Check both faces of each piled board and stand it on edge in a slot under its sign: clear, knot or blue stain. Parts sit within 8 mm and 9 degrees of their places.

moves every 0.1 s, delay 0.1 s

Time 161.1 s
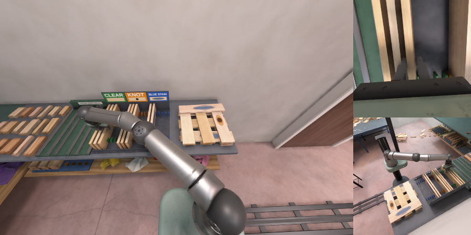C548 R379668376494596528600505503021e466605323

R500496500
R500488500
R501477500
R505474502501503501540
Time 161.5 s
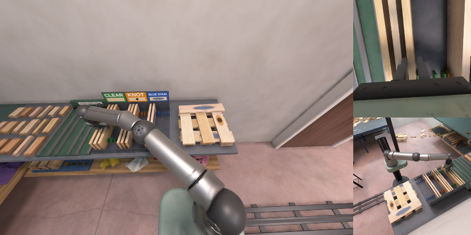C548 R379664376494596528600505503021e466604323

R513479505502508503540
R521485508503512504540
R525489509504513505535
R526493508505512506500
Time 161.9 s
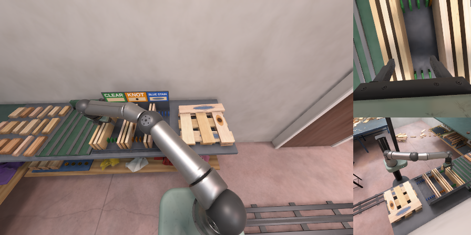C548 R386656378493594533599510490093e473595328

R528494508505512506500
R530495508504512507500
R531495509504512507500
R533496509505512507500
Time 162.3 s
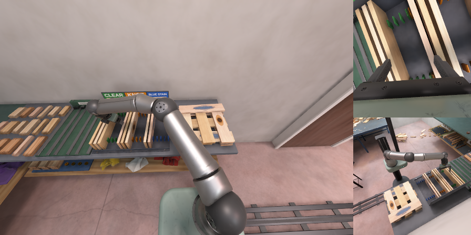C548 R399653382491591541594521474096e488584336

R533497508506512507500e532481507
R533497508505512508500
R534497509505512508500
R534497508506511507500
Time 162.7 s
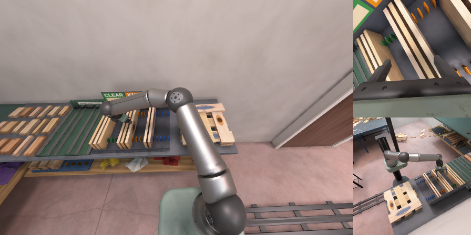C548 R413652385489586551585535460096e503575339

R534498508506510507500
R534498508506510508500
R535498508506510508500
R534498507506510508500e524486497
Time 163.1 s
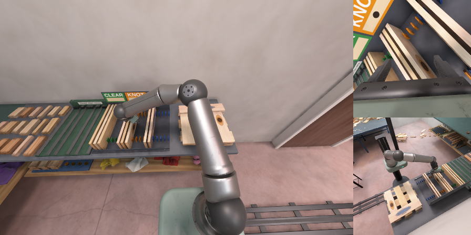C548 R428651389488579560573548451096e514566338

R535499508506509507500e523489498
R535499508507509507500e522490497
R536499507507509508500e522491496
R537499507507509508500e522492497
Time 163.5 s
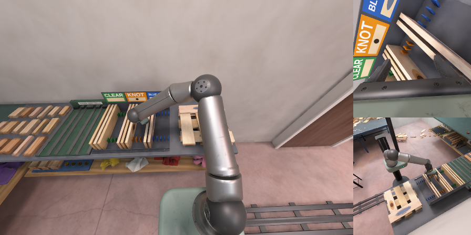C548 R444650392488571570559561448096e524560336

R538499508507509508500e523494498
R540499508508509508500e524496498
R542500508509508508500e526498498
R546500508510508509500e529500499
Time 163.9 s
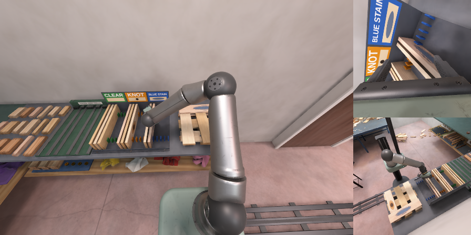C548 R461650395490561579544574449096e535558335

R549500508510509510500e532502500
R552500509510509510500e534505500
R552500509511508509500e535508500
R553500509511507509500e536510499
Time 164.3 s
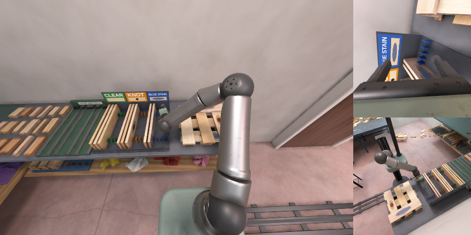C548 R483650399493546588526586457096e549558334

R553500508511506508500e537511498
R552501508511505508500
R552501508511504507500
R551501507510503506500
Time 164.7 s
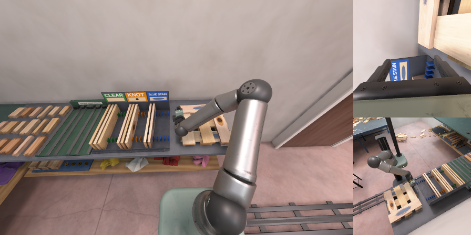C548 R506650402496530595511595470096e565563333

R550502507508501506500
R544502506506500505500
R535502505504500503500
R523501504503500502500
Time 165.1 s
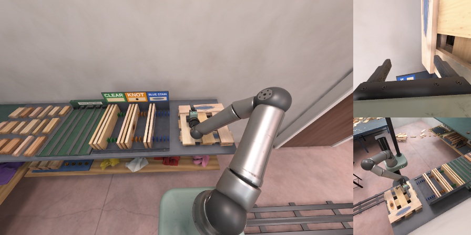C548 R527651405495519598503598481096e580568328

R514501502
R506501501
R502500501500499500500
hold
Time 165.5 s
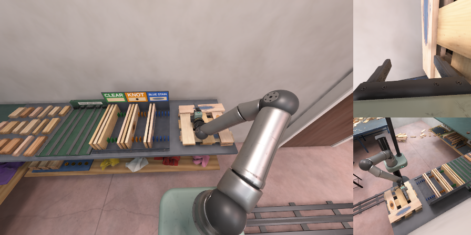C548 R532651405495517598502598483096e585569326

hold
hold
R499504501e503506502
R499509503
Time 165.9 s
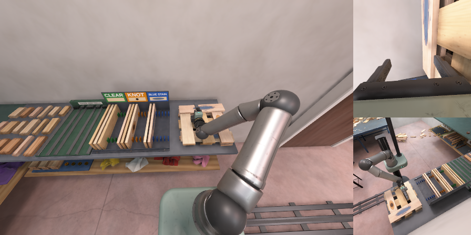C548 R532651406494517598502598483096e585569326

R499516511
R499520519
R499515523
R498506523
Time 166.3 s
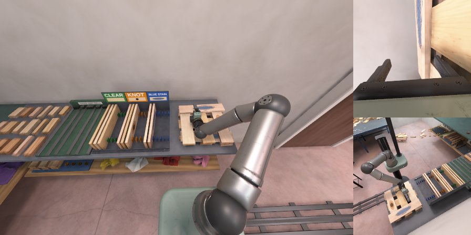C548 R532658412494517598502598483096e586576329

R498502520
R499501516
R499500510
R500499505
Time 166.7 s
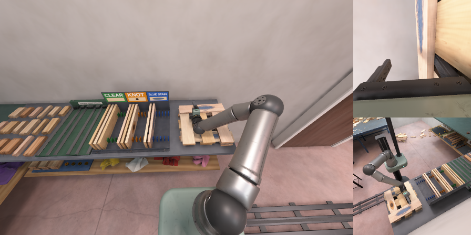C548 R531659420494517598502599483096e584579333

R500499502
hold
hold
R500500500500500500460
hold
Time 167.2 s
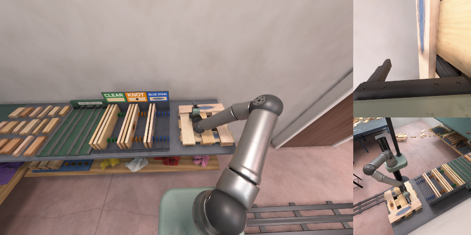C548 R531659421494517598502598483096e584579333

hold
hold
hold
hold
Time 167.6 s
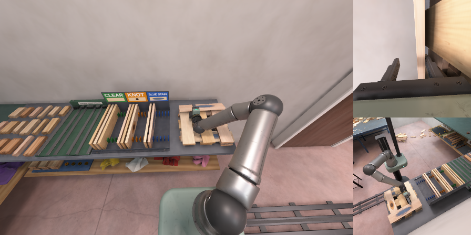C548 R531659421494517598502598483057e584579333

R500502500497500500486
R500505500491500500500
R500507499487500499487
R500507499486500499500
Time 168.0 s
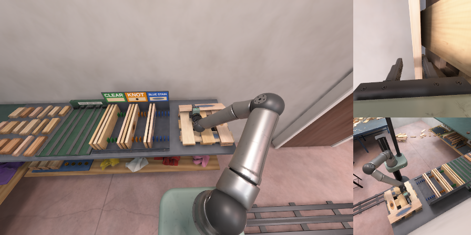C548 R531660421494526596502597474030e583576332

R500506499490500499500
R500502499495500499500
hold
hold
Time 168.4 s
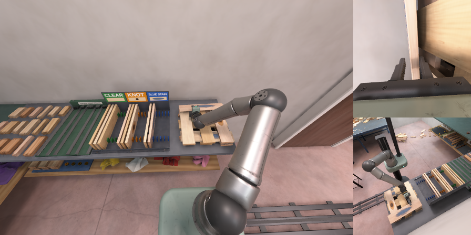C548 R531662420494538592503593462030e580571330

R500500500500500500470
hold
hold
hold
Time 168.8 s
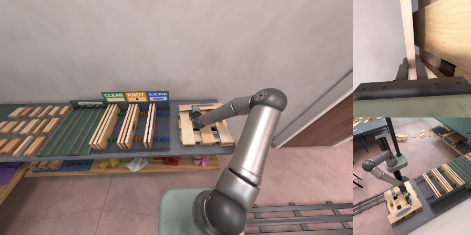C548 R531662420494538592503593462015e580570330

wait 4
R501501500
hold
hold
R500498500498500500500
R500495500495500500500
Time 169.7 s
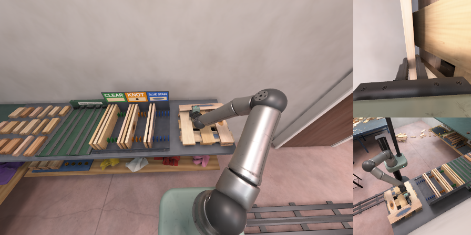C548 R531662420494537593503593463015e580571331

R500491501492500499500
R499487501490499498500
R497485500488498498500
R496483498487497498500
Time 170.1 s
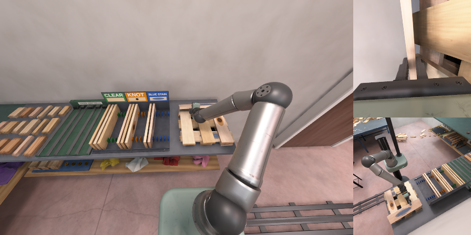C548 R531658420494550586504587450015e576562327

R494484496487496498500
R492486493488495498500
R491488492489494497500
R490489490489493497500
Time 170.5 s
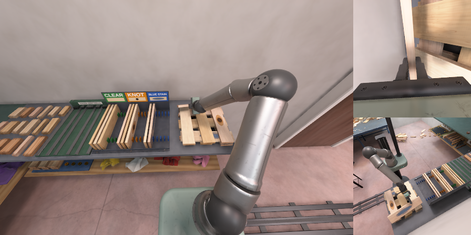C548 R528652418489566574510575434015e565549320

R488490490490492497500
R488492489491491497500
R487493488491491496500
R486493487491491496500
